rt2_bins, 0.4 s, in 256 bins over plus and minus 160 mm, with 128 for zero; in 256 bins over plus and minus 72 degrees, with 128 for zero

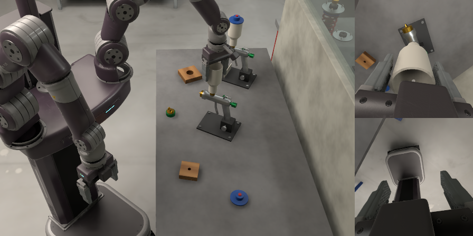R 320 -140 244, 0 0 -100, 0 -100 0, 94. L 293 485 270, 1 0 -100, 37 93 1, 73. Base. Camera 891 -508 1179, -44 56 -71, 78 62 1

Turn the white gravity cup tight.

0 128 128 128 128 128 128 0 128 128 128 128 128 128 103 128 128 128
